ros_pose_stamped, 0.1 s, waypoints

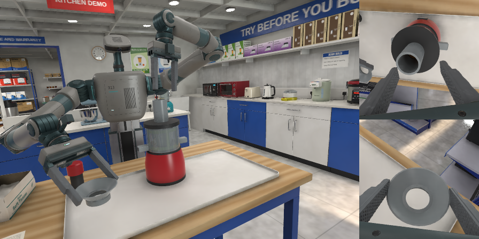R 830 -119 119, 56 54 -63, 69 -72 0, 109. L 603 148 368, 14 -11 -98, -36 92 -15, 78. Camera 1389 -41 390, -94 29 -19, 30 95 -7
right_pose: {position: {x: 0.8305, y: -0.1188, z: 0.1188}, orientation: {x: -0.838, y: -0.335, z: -0.400, w: 0.161}}
right_gripper: {position: 0.1091}
left_pose: {position: {x: 0.6027, y: 0.1481, z: 0.3679}, orientation: {x: -0.186, y: 0.978, z: -0.067, w: 0.061}}
left_gripper: {position: 0.0778}

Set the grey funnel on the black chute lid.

right_pose: {position: {x: 0.8188, y: -0.1053, z: 0.2086}, orientation: {x: -0.842, y: -0.335, z: -0.391, w: 0.157}}
right_gripper: {position: 0.0993}
left_pose: {position: {x: 0.5942, y: 0.1672, z: 0.3667}, orientation: {x: -0.313, y: 0.941, z: -0.104, w: 0.070}}
